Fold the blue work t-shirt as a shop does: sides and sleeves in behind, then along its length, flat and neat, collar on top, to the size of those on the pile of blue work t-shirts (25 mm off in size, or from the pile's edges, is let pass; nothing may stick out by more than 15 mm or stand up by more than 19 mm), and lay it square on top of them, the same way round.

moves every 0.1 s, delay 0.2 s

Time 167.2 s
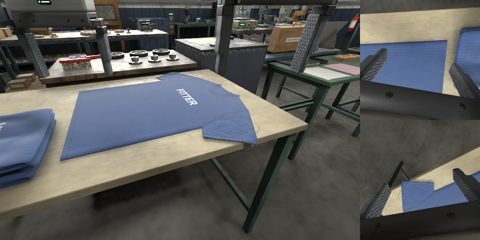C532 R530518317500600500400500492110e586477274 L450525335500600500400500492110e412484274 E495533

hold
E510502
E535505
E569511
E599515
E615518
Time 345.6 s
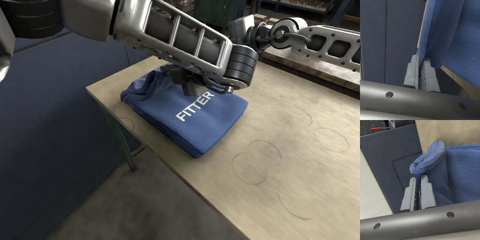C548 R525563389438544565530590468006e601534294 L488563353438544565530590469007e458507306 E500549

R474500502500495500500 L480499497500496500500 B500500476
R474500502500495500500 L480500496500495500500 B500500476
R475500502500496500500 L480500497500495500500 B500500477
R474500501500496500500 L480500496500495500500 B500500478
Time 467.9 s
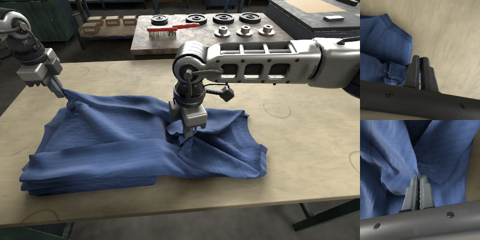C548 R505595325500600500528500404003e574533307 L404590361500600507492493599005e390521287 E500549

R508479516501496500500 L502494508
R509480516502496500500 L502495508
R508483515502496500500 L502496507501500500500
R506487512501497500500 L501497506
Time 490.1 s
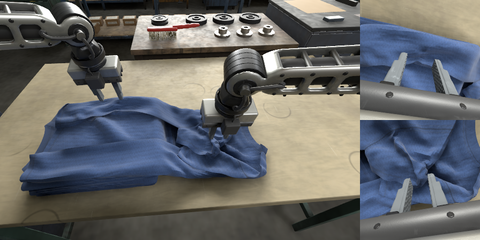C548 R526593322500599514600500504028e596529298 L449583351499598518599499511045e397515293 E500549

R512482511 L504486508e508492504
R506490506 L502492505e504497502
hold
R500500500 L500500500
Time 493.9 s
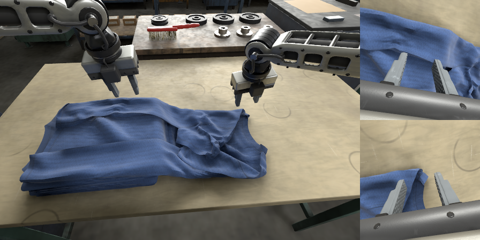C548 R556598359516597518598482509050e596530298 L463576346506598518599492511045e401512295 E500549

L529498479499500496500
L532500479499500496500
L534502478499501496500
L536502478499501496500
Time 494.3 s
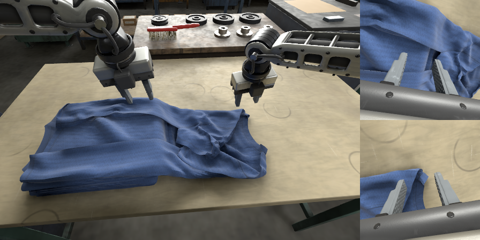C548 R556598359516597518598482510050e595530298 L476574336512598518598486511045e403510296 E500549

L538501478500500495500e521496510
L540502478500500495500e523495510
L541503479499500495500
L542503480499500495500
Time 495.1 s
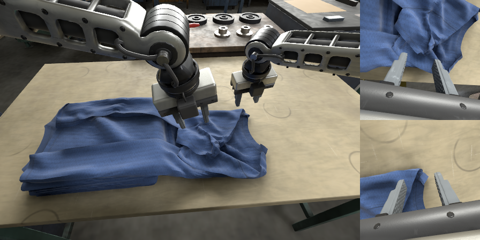C548 R556598359516597518598482510050e595530298 L510576318525596516596473511045e424509306 E500549

L536506488499500497500
L535508489499500498500e533503503
L533511490
L531514491
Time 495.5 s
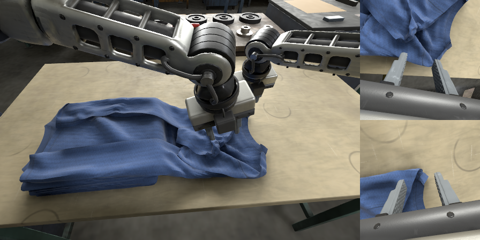C548 R556598359516597518598482510050e595530298 L527579312529594515594469511045e439511309 E500549

L530516492499501500500
L528518493
L526518494499500499500
L524517495
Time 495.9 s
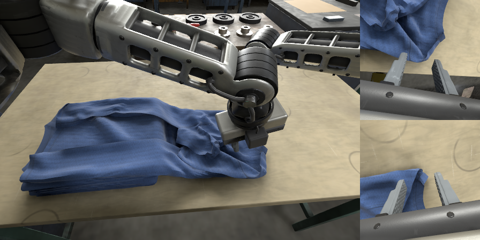C548 R556598359516597518598482510050e595530298 L541585308530595513594469511045e453515309 E500549

L521516496
L519515497500500500500
L517514498499500500500
L515512498
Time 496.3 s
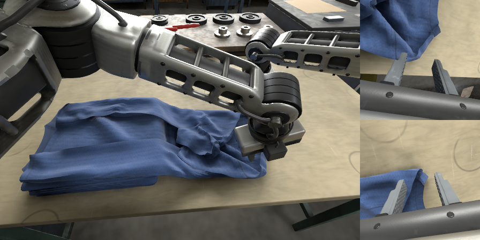C548 R556598359516597518598482510050e595530298 L551593306530594513594468511045e464521307 E500549

L508507498
hold
L500500501
hold
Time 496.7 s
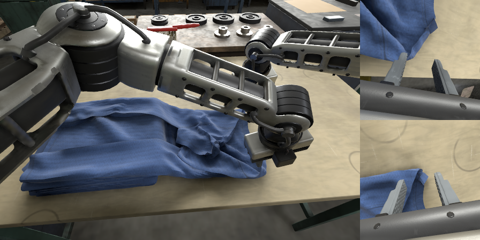C548 R556598359516597518598482510050e595530298 L556597305530595512594469511045e470525306 E500549

hold
R502504500499501503500 L501502499
R503508501497502506500 L502505499500499500500
R504511502496502508500 L503508499499497501500
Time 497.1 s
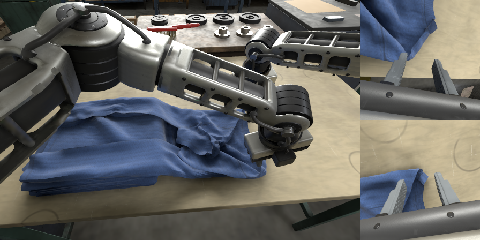C548 R556598359516597518598482509050e595530298 L556597305530595512594468511045e471525306 E500549

R504512501496502510500 L503509499499497501500
R504513501496503512500 L503510499499497500500
R504514501496503511500 L502511499499497500500
R501514501497502507500 L501512499
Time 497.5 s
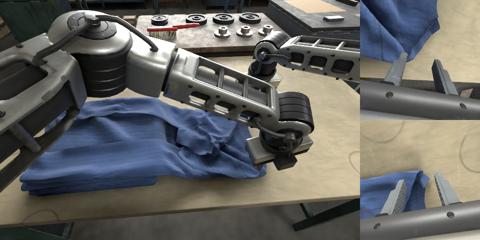C548 R557603360503599512600496507050e597533296 L557601304529595512594469515045e473527305 E500549

R500513500 L500511500500499500500
R499511499 L500511500
R500510500 L500510500
R500508500 L500508500
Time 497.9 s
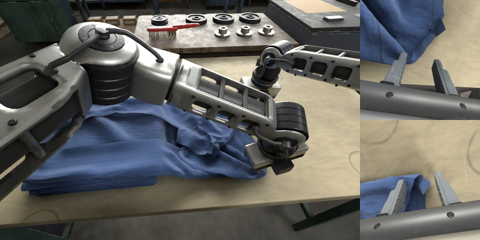C548 R558609360494599508600505504050e598537295 L558606304529595512594470518045e474530304 E500549

R500506500500500500492 L500507500500500500495
R498503500 L499504500
R497501500500500500487 L497502500500500500488
R497501499 L496502500
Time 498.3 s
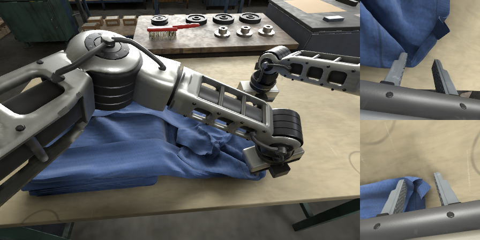C548 R558612360494599509600505504042e598539296 L558609304529595512594470518040e475532304 E500549

R496501499500500500490 L496502499500500500494
R495500500500500500490 L496502499
R496500500500500500495 L497502500500500500493
R496500500 L497502500
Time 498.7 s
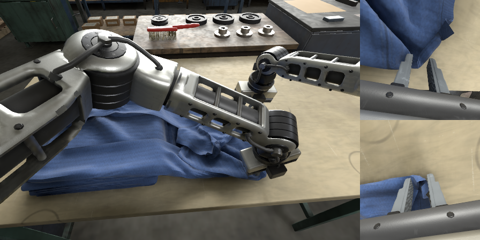C548 R556612360494599509600505504026e597539296 L556610304529595512594470518027e473532304 E500549

R496501500500500500491 L496502499500500500492
R496501500 L496502499
R496501500500500500495 L496502500499500500496
R496501500 L496502500
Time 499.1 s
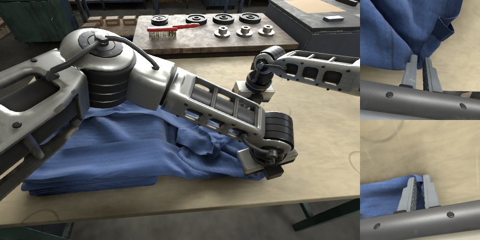C548 R555612360494599509600506504013e596539297 L555610304529595512594469518012e472532305 E500549

R496501500 L497502500500500500495
L498502499
R499501499
L499501500
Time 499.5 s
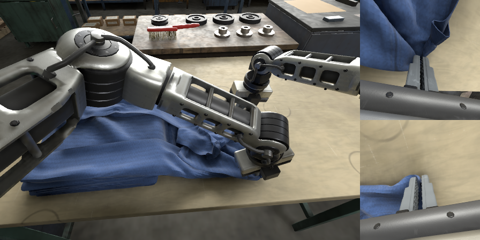C548 R553611360494599509600506504008e596539297 L553611304529595512593469518003e471532306 E500549

R500502500
hold
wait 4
R501494500 L500495500
R500487500 L500488500
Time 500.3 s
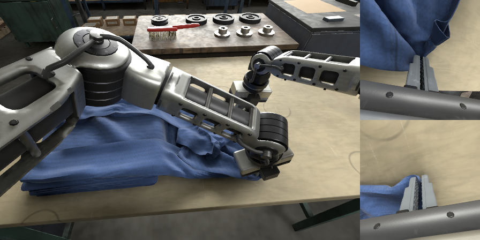C548 R552611360494599509600506504008e595539297 L553611303529595512593469518003e470532306 E500549

R500482500 L500483500500501501500
R499479500501499500495 L499481500
R498477500 L498479500
R497476500e501485501 L498477500
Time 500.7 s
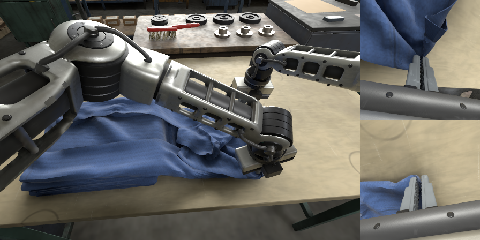C548 R552607359494599509600505504007e596537297 L553606303528595512594470517003e470529306 E500549

R497474500 L498476500500501500500
R497472500501500500500 L497474500
R496471500 L496472500501501500500
R495470500501499500500 L496472500
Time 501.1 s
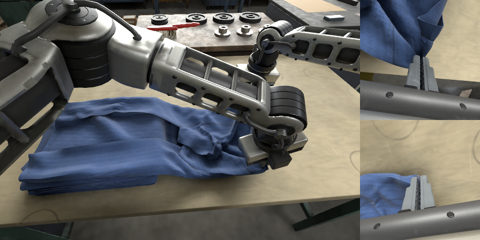C548 R551595359494599510600505505004e597530297 L552595303528595512594470516003e468523307 E500549

R494468500 L495471500500501500500
R494467500501500500500 L494469500
R492466500501500500500 L492468500500501500500
R489464499502499500500 L490467500501501500500
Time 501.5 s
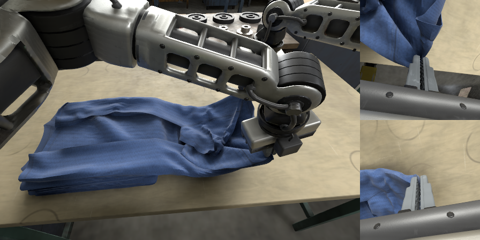C548 R549582359494599511600505506004e597524297 L550583303529595512594470515003e464516307 E500549

R486463499502499501500 L488465500
R483462499 L485465499
R481462500501500501500 L482465499501501501500
R478463499502500501500 L481466499
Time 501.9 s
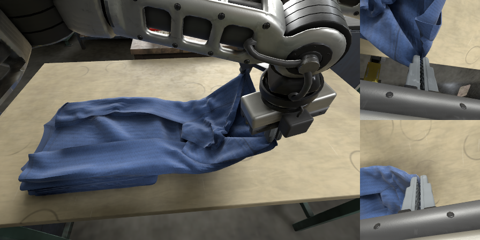C548 R544566359493599514600506507004e595518297 L546568303529595513594469513003e458509307 E500549

R477465499 L480467499500501500500
R476467499502499501500 L478469500500501500500
R475471499502499501500 L476473500501501500500
R474474499502500501500 L476475499
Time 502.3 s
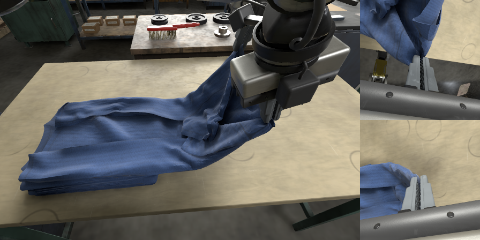C548 R535549359492598516600507507004e589511300 L537552303529595513594469512003e450501306 E500549

R472475498502500501500 L475476499
R471476498502499501500 L473478499
R469478498502499501500 L471479499501500500500
R468481498502500501500 L470481499501501500500
